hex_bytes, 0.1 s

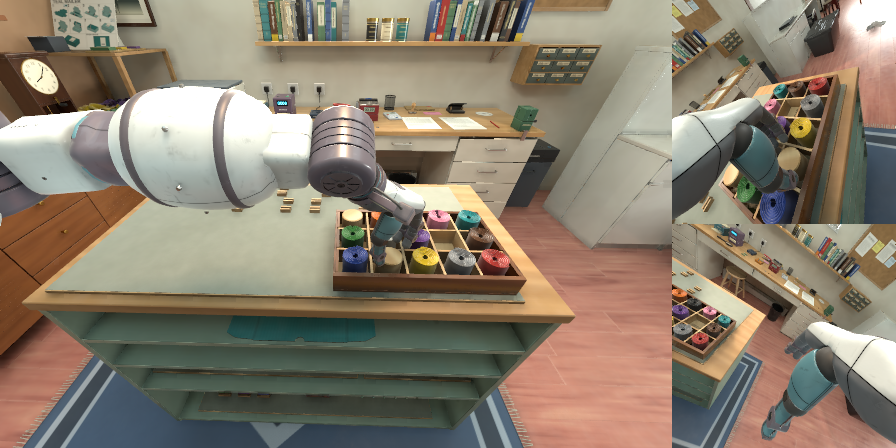R 579 96 210, 0 100 0, 7 0 100, 119, tips 21 -14 152, 30 130 154, 6 130 155. L 112 336 360, 2 100 3, -74 3 -67, 54, tips 22 -20 153, 30 -95 155, 5 -95 155. Base. Head 4 38. Camera 431, 0 61 79, 100 0 0

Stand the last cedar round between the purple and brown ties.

80080080080080080000080080080080080080080080080072482479880080080072F8018158008008008008007EA800800800800800800
